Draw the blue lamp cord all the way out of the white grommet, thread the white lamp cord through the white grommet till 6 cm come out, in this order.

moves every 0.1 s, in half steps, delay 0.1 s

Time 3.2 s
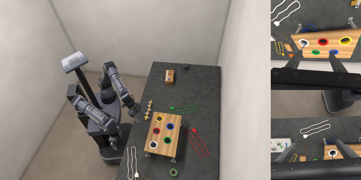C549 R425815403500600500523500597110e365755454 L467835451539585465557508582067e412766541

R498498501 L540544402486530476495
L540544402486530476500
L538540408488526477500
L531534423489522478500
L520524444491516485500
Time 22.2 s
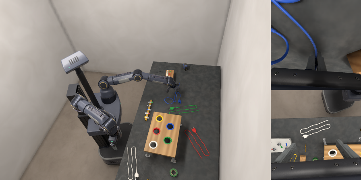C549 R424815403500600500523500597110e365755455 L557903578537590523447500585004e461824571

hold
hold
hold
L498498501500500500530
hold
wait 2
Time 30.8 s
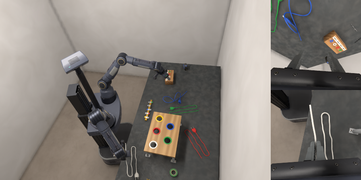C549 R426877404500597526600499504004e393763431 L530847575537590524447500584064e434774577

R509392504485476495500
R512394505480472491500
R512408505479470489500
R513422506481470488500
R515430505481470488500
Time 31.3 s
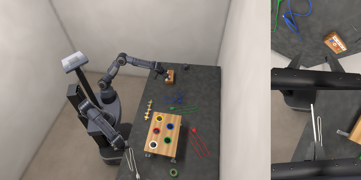C549 R429853405503599510596494528004e378756446 L530847575537590524447500584064e434774577

R515434505479470489500
R515438505479470489500
R515436505479470489500
R515434505480470486500
R516436507480470486500
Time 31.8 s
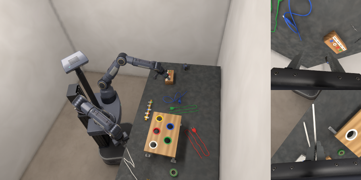C549 R433836406513599494584492554004e366755454 L530847575537590524447500584064e434774577

R516434507480468486500
R517434506479468489500e469504523
R517436506479470489500
R520438507481470488500
R527438510482470485500
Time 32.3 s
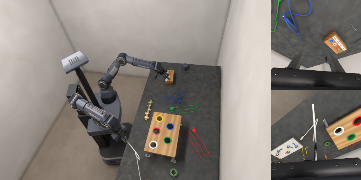C549 R438820407527595482565495576004e357756460 L530847575537590524447500585064e434774577

R535442512484470484500
R543446514485468483500
R549452515489468481500
R554460517490468480500
R560464518490468480500
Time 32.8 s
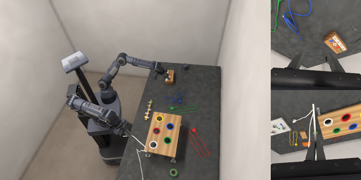C549 R450807411546587482541497591004e353758458 L530847575537590524447500585064e434774577

R565468520492468479500
R568468520494468478500
R568470520494468478500
R567474523494470478500
R574490523494470478500
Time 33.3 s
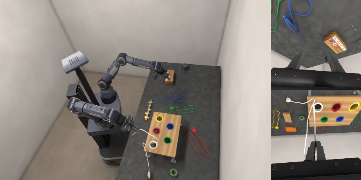C549 R468800416565576493513498599004e357758451 L530847575537590524447500585064e434774577

R574512523495472480500
R571542518496478481500
R558564515498488485500
R545576508498496489500
R536580506500498493500
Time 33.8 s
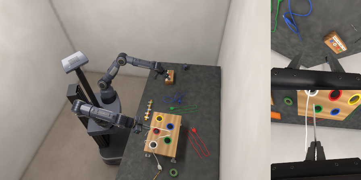C549 R485811420575566502497500600004e368757445 L530847575537590524447500585064e434774577

R534584506501500495500
R532582507500500496500
R532582507500500496500
R531576505500500496500
R523560503500502496500
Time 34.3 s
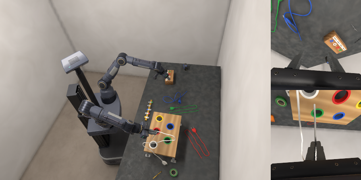C549 R494833421578563503497500600004e384757442 L530847575537590524447500585064e434774577

R515542502
R505522501
hold
hold
R499496503
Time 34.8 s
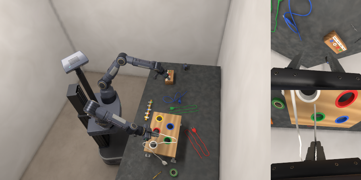C549 R496839421578562502498500600004e389758441 L530847575537590524447500585064e434774577

hold
hold
R492506491499500498500
R486516480
R482526478
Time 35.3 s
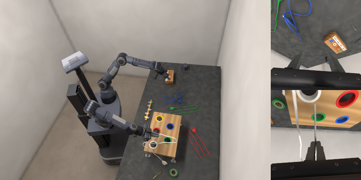C549 R495841419579562502498500600004e390758441 L530847575537590524447500585064e434774577

R482532485
R483538494
R484542500
R483546503
R481548504
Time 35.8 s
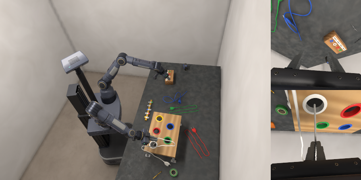C549 R492851417579562502498500600004e394759439 L530847575537590524447500585064e434774577

R481552507500498500500
R481550504
R481552504
R483548503
R483542503
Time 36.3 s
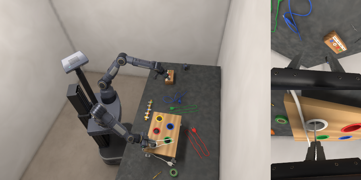C549 R487864418579562502497500600004e402763436 L530847575537590524447500585064e434774577

R485532502
R490518503
hold
R498498501
hold
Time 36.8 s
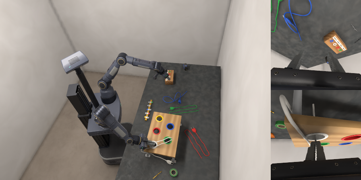C549 R486869418579562502497500600004e405764434 L530847575537590524447500585064e434774577

hold
hold
hold
hold
R498498501500500500526
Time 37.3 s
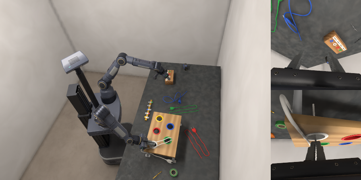C549 R486869418579562502497500600004e405764434 L530847575537590524447500585064e434774577

hold
hold
hold
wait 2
R495496503
R485486502
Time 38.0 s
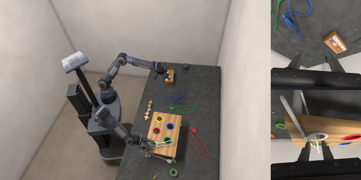C549 R486869418579562502497500600030e405764434 L530847575537590524447500585064e434774577

R475472501
R462460499
R453456500501500502506
R442454500500500507500
R434458502500500512519
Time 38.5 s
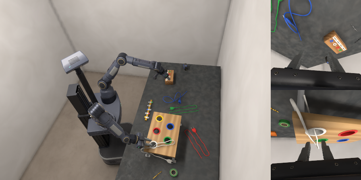C549 R477861418578562502497500600030e390759439 L530847575537590524447500585064e434774577

R431466501499500517500
R431476501500500523500
R429480498499500526511
R425482498500500528500e448490542
R429484498499500526504
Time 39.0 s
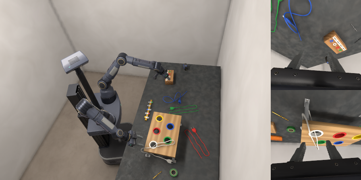C549 R460854418566575502497500600060e371756448 L530847575537590524447500584064e434774577

R445490498499500522500
R467494499501500513500
R484496500
hold
hold
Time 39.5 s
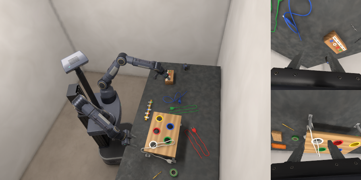C549 R450852417556583502498500600064e368755453 L530847575537590524447500585064e434774577

hold
hold
hold
hold
hold
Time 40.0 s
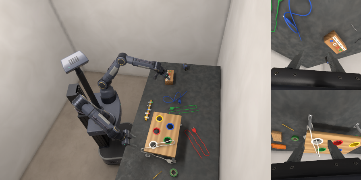C549 R450852417556583502497500600064e368755453 L530847575537590524447500585064e434774577

hold
hold
hold
hold
hold
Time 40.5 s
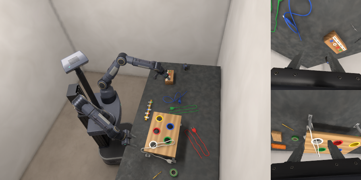C549 R450852417556583502497500600064e368755453 L530847575537590524447500585064e434774577

done
